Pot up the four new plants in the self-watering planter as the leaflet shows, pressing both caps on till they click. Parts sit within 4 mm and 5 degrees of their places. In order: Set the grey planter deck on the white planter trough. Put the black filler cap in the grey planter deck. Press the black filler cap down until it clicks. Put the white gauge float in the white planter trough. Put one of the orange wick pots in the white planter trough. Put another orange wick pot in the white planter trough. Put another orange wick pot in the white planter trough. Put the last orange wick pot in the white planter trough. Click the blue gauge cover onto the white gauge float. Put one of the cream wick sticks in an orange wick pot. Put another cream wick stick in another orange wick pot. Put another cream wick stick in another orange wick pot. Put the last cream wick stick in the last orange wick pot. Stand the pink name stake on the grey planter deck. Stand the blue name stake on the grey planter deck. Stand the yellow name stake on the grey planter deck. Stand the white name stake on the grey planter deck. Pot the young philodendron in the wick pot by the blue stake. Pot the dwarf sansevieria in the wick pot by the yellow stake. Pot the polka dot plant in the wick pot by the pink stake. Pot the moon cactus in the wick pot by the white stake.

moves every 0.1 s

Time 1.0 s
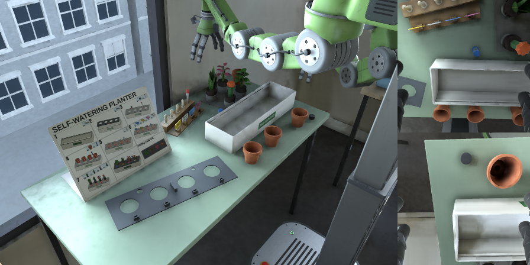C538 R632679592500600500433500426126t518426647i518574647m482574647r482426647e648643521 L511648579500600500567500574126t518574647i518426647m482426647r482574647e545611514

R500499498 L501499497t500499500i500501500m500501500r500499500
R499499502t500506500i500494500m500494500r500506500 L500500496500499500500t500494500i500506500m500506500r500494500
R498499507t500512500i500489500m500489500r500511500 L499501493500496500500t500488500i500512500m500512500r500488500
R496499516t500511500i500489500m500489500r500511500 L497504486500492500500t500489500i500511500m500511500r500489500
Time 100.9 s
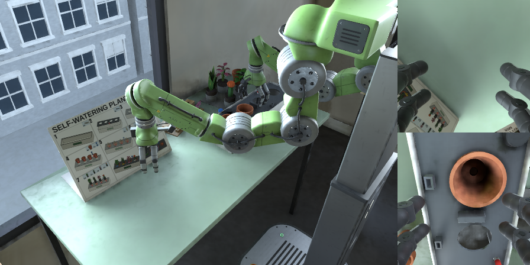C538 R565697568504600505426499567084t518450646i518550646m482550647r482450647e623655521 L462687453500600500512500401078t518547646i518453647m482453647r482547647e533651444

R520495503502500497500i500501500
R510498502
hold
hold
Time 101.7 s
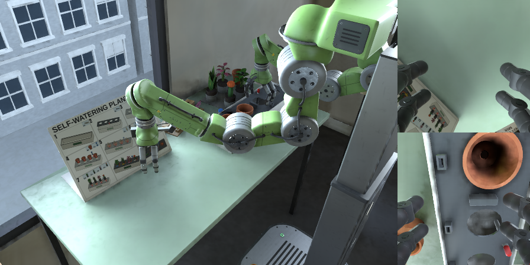C538 R570696569507600507426501567086t518449646i518551646m482551647r482449646e627654520 L463687453501600500512500401078t518547646i518453647m482453647r482547647e535651444

B472474501
B464467501
B460464501
B461465501
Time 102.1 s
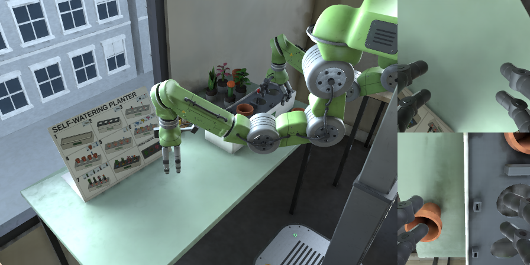C538 R591696569506600507426500567086t518449646i518551646m482551647r482449646e647654520 L484686452500600500512500401078t518547646i518453647m482453647r482547647e555651444

B467470500
B477479500
B489490500
hold
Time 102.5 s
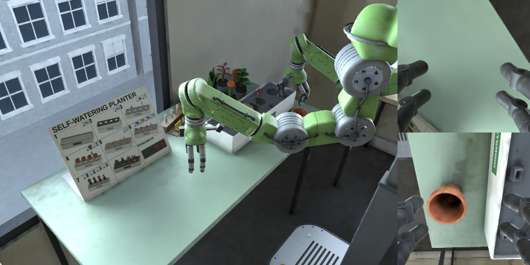C538 R607696569506600507426500567086t518449646i518551646m482551647r482449646e661654520 L499685452499600500512500401078t518547646i518453647m482453647r482547647e569652444

hold
hold
hold
hold
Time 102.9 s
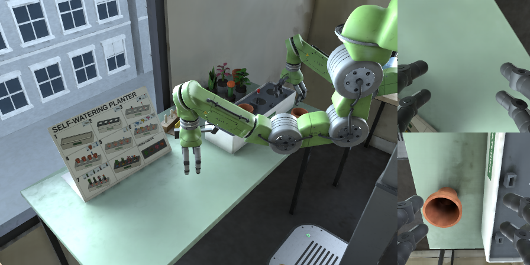C538 R603696569507600507426501567086t518449646i518551646m482551647r482449646e660654520 L496687452501600500512500401078t518547646i518453647m482453647r482547647e569651444

hold
hold
hold
hold
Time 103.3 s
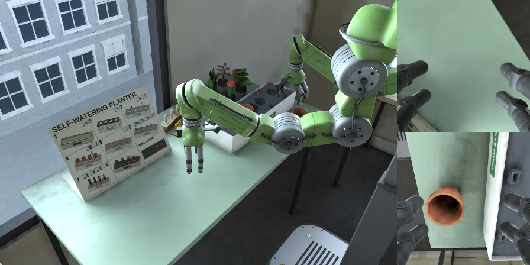C538 R605696569506600507426500567086t518449646i518551646m482551647r482449646e660654520 L498686452500600500512500401078t518547646i518453647m482453647r482547647e569651444

R504502500
R510506500501500499500
R518512501502500498500
R524517503503500498500
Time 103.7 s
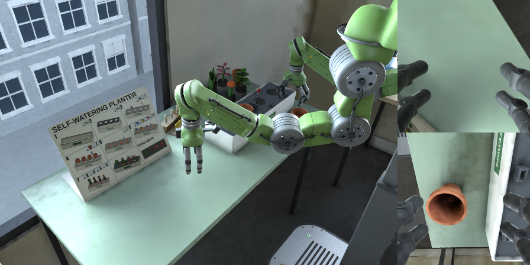C538 R608699569508599508426501567086t518449646i518551646m482551647r482449646e663656518 L497687452500600500512500401078t518547646i518453647m482453647r482547647e569651444

R527519504503500498500
R525519503503500498500
R518514502503500498500
R511508501
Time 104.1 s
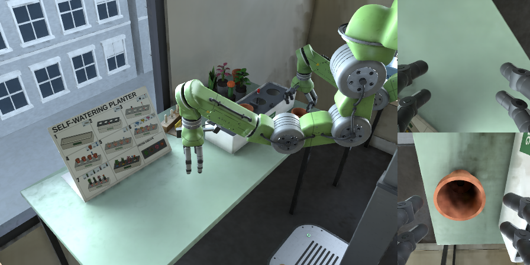C538 R618707571511599512426500567086t518449646i518551646m482551647r482449646e669660514 L497687452500600500512500401078t518547646i518453647m482453647r482547647e569651444

R506504500
R503501500
hold
hold
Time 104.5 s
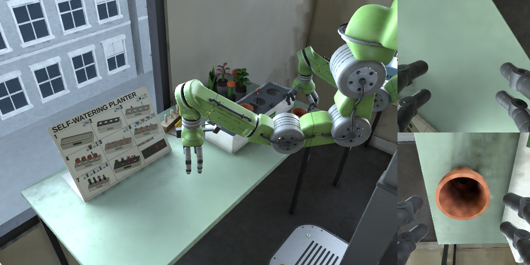C538 R620708571511599513426500567086t518449646i518551646m482551647r482449646e670660513 L497687452500600500512500401078t518547646i518453647m482453647r482547647e569651444

R502506500500501499500
R502512501t500504500i500497500m500497500r500503500
R502518501t500505500i500494500m500494500r500506500
R502523500t500512500i500482499m500483499r500518499
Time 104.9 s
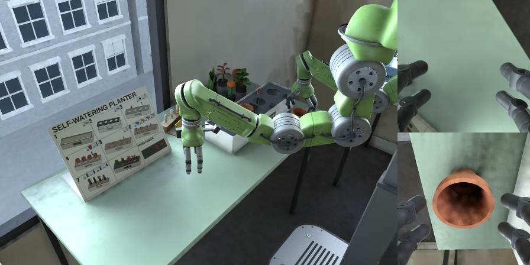C538 R620714571513598513426501568077t518453646i518546646m482547647r482453646e670662513 L497687452500600500512500401078t518547646i518453647m482453647r482547647e569651444

R501519500t500501500i500496500m500496500r500504500
R501512500t500497500i500504500m500504500r500496500
R501506499t500495500i500509500r500492500
Ri500505500r500495500
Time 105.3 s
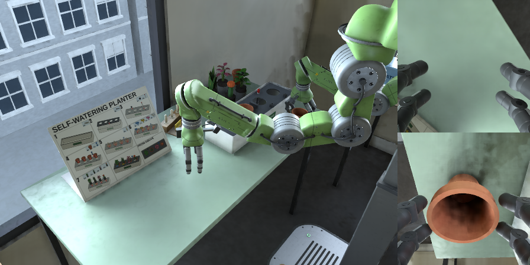C538 R620719571512598513426501568078t518453646i518547646m482546647r482453646e670665513 L497687452500600500512500401078t518547646i518453647m482453647r482547647e569651444

R501500500r500498500
Rt500504500i500496500m500497500r500504500
Rt500509500i500491500m500491500r500510500
Rt500512500i500488500m500488500r500513500
Rt500503500i500498500m500498500r500502500
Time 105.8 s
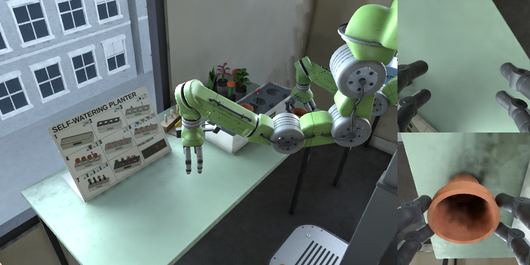C538 R620719571512598513426500568066t518460647i518541646m482541647r482459646e670665513 L497687452500600500512500401078t518547646i518453647m482453647r482547647e569651444

Rt500510499i500484498m500485498r500516498
Rt500522495i500466492m500467492r500533492
Rt500531491i500455485m500456485r500544485
hold
hold
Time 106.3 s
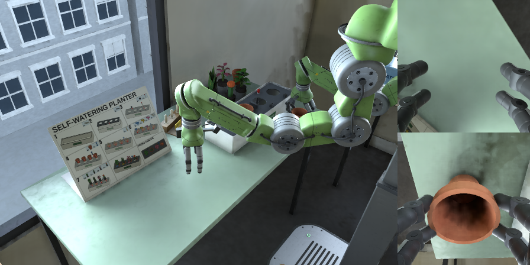C538 R620719571512598513426500568061t519462646i518539646m482538646r482462646e670665513 L497687452500600500512500401078t518547646i518453647m482453647r482547647e569651444

R501493500
R500484500
R497474501
R493466502
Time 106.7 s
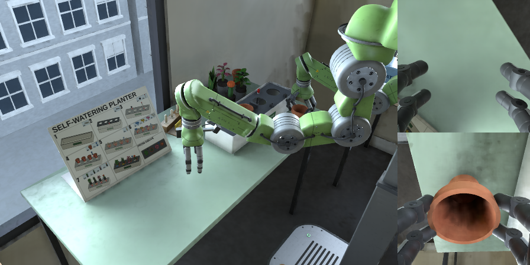C538 R619713571512598513426500568061t519462646i518539646m482538646r482462646e670663513 L497687452500600500512500401078t518547646i518453647m482453647r482547647e569651444

R487459505
R481456507
R473458510
R465463513
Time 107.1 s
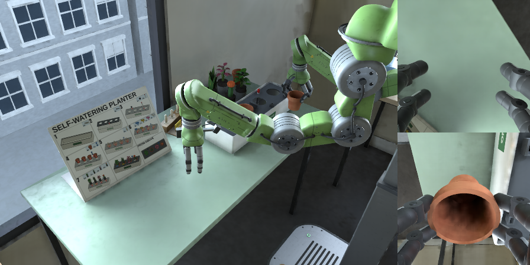C538 R611695574512598513426500568061t519462646i518539646m482538646r482462646e661654520 L497687452500600500512500401078t518547646i518453647m482453647r482547647e569651444

R458474516e463477525
R454485517500499500500e460483525
R451493517e458489525
R452499518e458493524
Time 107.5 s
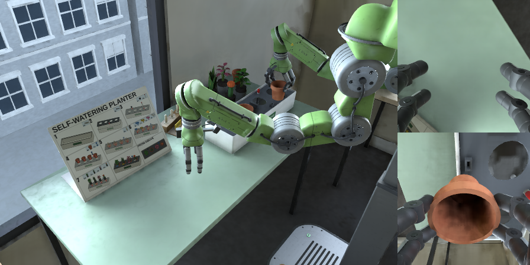C538 R591687582513598512426502567061t519462646i518539646m482538646r482462646e643646532 L497687452500600500512500401078t518547646i518453647m482453647r482547647e569652444

R457505516
R465510513
R479512508
R492513503
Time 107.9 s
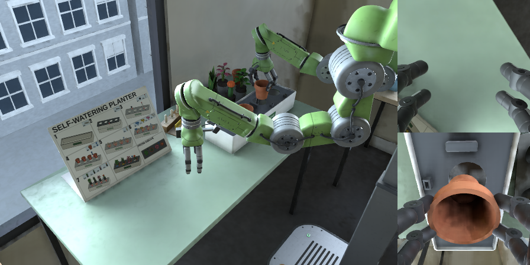C538 R575691588514598512426502567061t519462646i518539646m482538646r482462646e630645539 L497687452500600500512500401078t518547646i518453647m482453647r482547647e569652444

R499508500
hold
hold
R502501500
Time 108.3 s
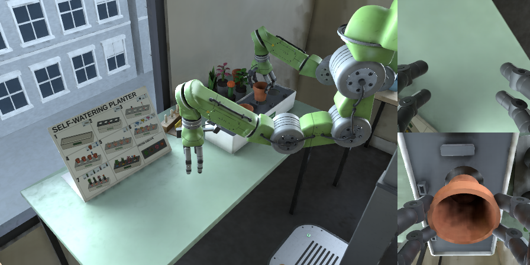C538 R575693588513598513426501567061t519462646i518539646m482538646r482462646e630647539 L497687452500600500512500401078t518547646i518453647m482453647r482547647e569652444

hold
R501506500500500501500
R502512500500500502500
R502520500
